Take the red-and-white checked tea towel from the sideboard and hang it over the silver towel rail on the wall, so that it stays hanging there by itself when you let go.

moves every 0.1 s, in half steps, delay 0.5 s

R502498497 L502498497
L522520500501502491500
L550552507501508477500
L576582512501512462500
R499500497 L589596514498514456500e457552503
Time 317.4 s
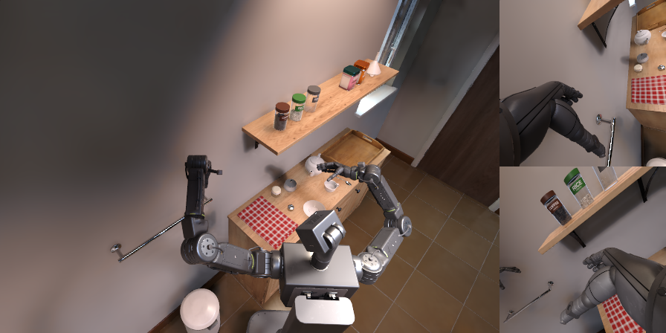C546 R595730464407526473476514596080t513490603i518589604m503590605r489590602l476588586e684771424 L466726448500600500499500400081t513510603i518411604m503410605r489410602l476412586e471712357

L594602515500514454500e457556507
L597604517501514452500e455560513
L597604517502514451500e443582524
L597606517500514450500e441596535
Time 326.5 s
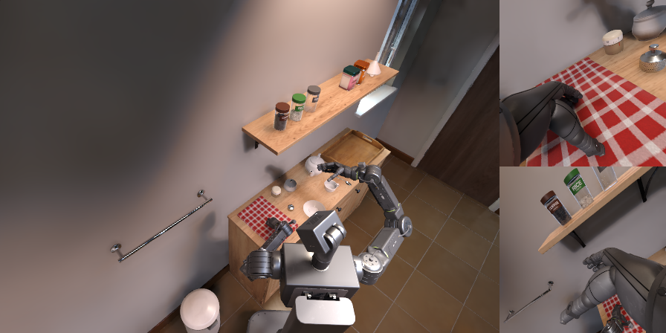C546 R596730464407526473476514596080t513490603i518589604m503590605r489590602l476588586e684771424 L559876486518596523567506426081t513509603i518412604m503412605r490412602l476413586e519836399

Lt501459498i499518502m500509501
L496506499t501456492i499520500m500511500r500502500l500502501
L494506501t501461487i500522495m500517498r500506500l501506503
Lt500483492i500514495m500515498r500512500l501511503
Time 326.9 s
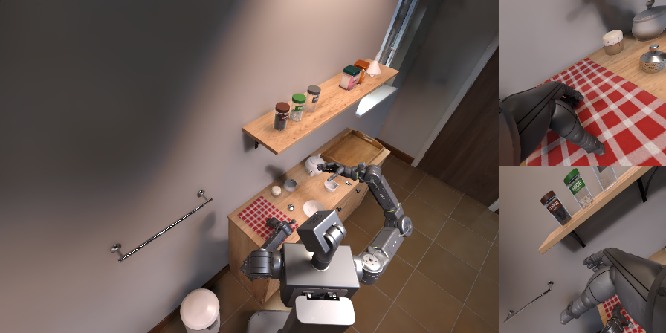C546 R596730464407526473476514596080t513490603i518589604m503590605r489590602l476588586e684771424 L559876486517596524566506426074t514504604i518419606m503416605r489419602l476418589e519836399

Lt500494497i500511496m500517498l500510502
L499502497t498511505i500499500m500507500r500506501l500505501
L499502497502500501500t497522508i500494502r500506501l499503500
L498502499t497532507i501485501m500493501r500501500l500499500
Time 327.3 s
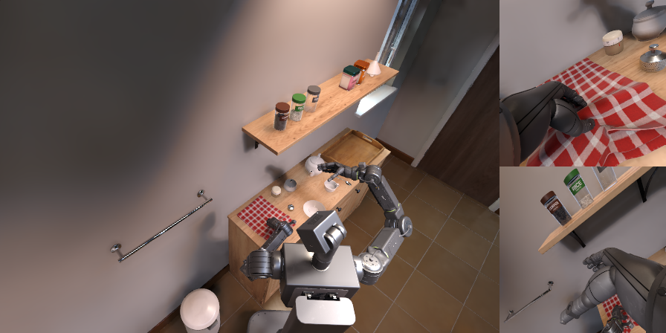C546 R596730465407526473476514596080t513490603i518589604m503590605r489590602l476588586e684771424 L559876487516596524566508426010t516457597i517443605m504427605r490423602l477422590e519836399

Lt499520504i501493501m500500501r499509500l500503500
Lt499515501i500494500m500497501r499506500l500501500
L498504499500500500500t499510501i500502500m500502501r499508500l500503500
L498504499t499509501i500501500r500506500l500502500
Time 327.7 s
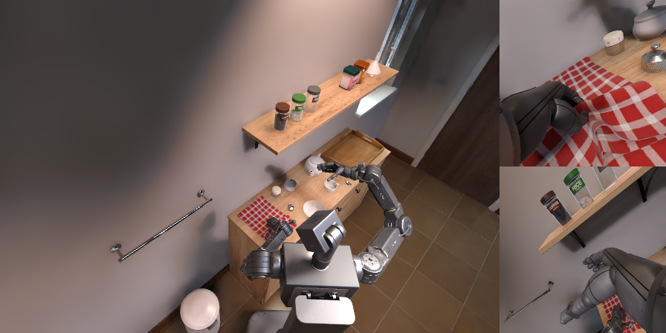C546 R596730464407526473476514596080t513490603i518589604m503590605r489590602l476588586e684771424 L558876487515596525566509426012t514465600i517444604m504437604r490429602l477430592e519836399

L498504499502500501500t499502501i500504500m500504500l500503500
Lt500494499i500504499m500502499r500505500l500506500
L498506499502500501500t501481495i500510498m500505498l500506500
L498506499501500503500t502468488i500516496m500508497r500504500l500505500
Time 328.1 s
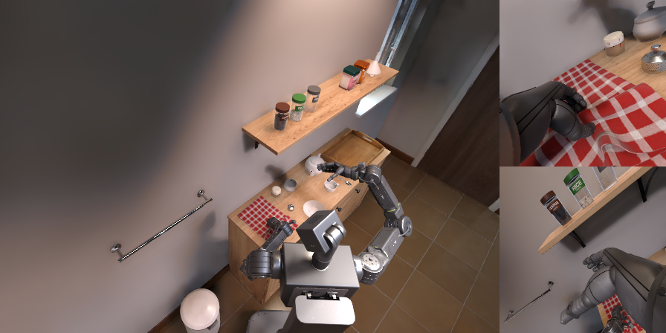C546 R596730464407526473476514596080t513490603i518589604m503590605r489590602l476588586e684771424 L558876487514596525566510426034t514482604i518435605m504435606r489435602l477432592e519836399

L498504499501500503500t503467485i499518495m500510497r500504500l500503500
L498504499501500503500t503477489i499514496m500510498r500506500l500505500
L498504499503500502500t502485493i499513496m500508499r500508500l500506500
L498504499503500502500t502486493i500515495m500506499r500505499l500506500
L499504497502500504500t503484491i500517494m500508498r500506499l500505500
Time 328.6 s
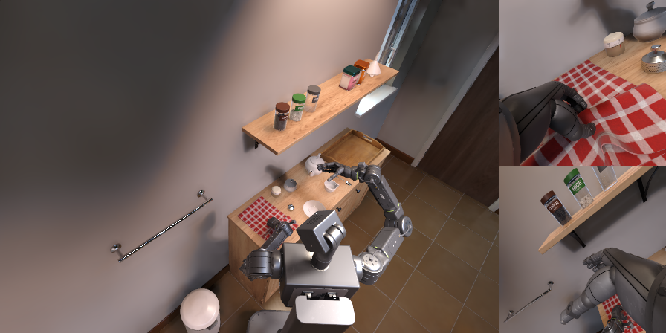C546 R596730464407526473476514596080t513490603i518589604m503590605r489590602l476588586e684771424 L558876487514596526566511426019t514472602i518443604m504440604r490439602l477438592e519836399

Lt503483490i500518493m500508498r500505498l500504500
L501504498502498504500i499519493r500504499
L500504500502498504500t502482489m501508497l500503500
L500504500503498507500i498520492
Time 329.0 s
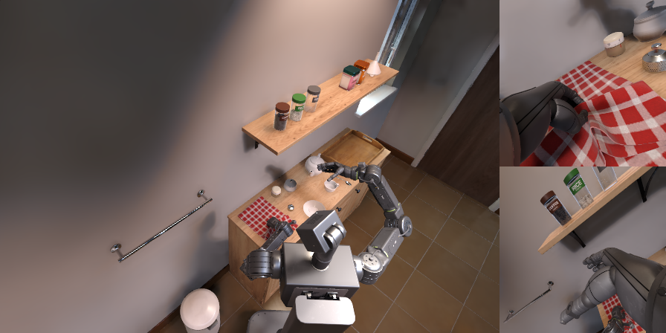C546 R596730464407526473476514596080t513490603i518589604m503590605r489590602l476588586e684771424 L558876488511596527566514426000t514457598i517447604m503448603r490442602l477445592e520836399

Lm501508497r500502500
L498504499501500506500t503481488i500521491r500502500l500501500
Lr500502500
Lr500502500
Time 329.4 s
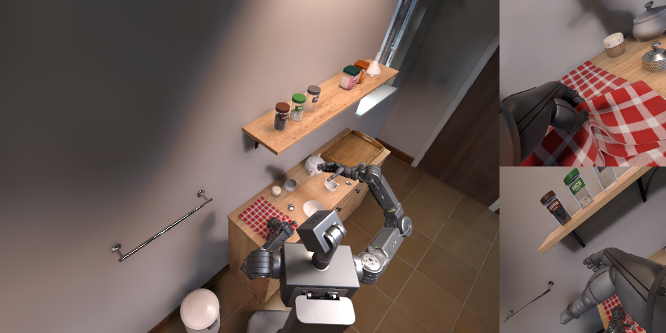C546 R596730464407526473476514596080t513490603i518589604m503590605r489590602l476588586e684771424 L558876488509596528565516426000t515457598i518447605m503450604r490445601l477449592e520836399

Li495520492m500509497r500502500l500501500
L498496499r500502500
L498478499t502481488r500502500l500501500e494496508
L497460498m500510496r500502500l500502500
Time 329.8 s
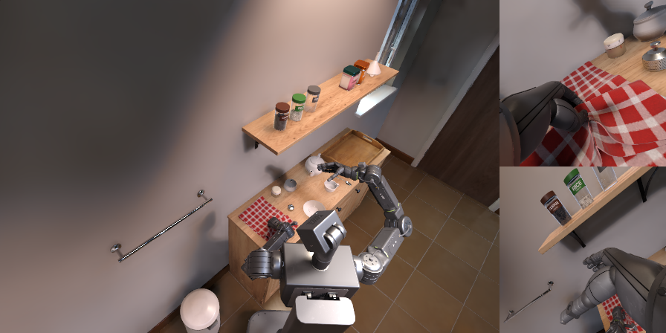C546 R596730464407526473476514596080t513490603i518589604m503590605r489590602l476588586e684771424 L558877488505596529565519426000t516456598i522448605m504450604r490447601l477451592e521836400

L496444499504500501500m500511495r500502500e497500501
L488434499511500505500t504482488r500502500e502504489
L477424502522502510500t504482488r500502500e501508477
L467414507533502515500r500502500l500501500e493510471
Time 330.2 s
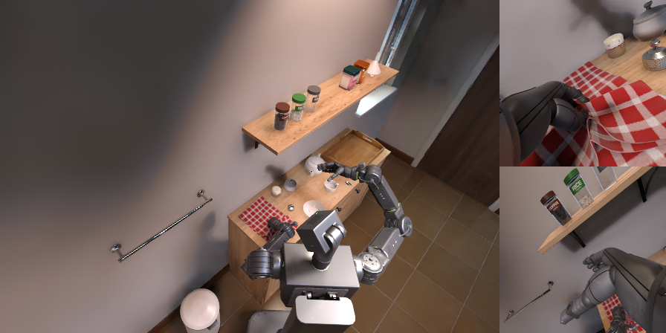C546 R596730464407526473476514596080t513490603i518589604m503590605r489590602l476588586e684771424 L558876488505596529565519426000t514455598i525452604m504450605r490449601l477452592e521836400

L460410509541502518500i492515493m501512495r500502499e489512466
L456410512545502518500t504482488r500502499e485510468
L454410510544504520500r500502500e475506476
L454410510544504520500i491515493r500501500l500501500e464500485
